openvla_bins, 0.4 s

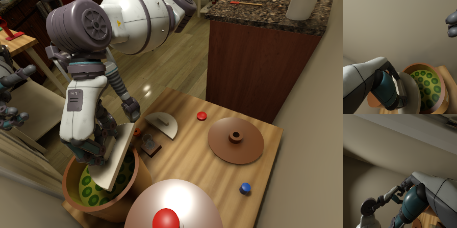R -371 -59 431, 94 -30 -17, 18 84 -52, 119, tips 21 -14 152, 30 130 154, 6 130 155. L -159 75 416, 20 62 76, 17 -78 60, 34, tips 21 -21 153, 22 -95 155, 9 -56 78. Base. Camera 628, -11 -63 -77

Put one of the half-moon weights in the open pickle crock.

128 128 128 128 128 128 255 128 128 128 128 128 128 128 128 128 85 132 130 134 164 171 39 128 128 128 128 128 128 128 128 128 128 128 128
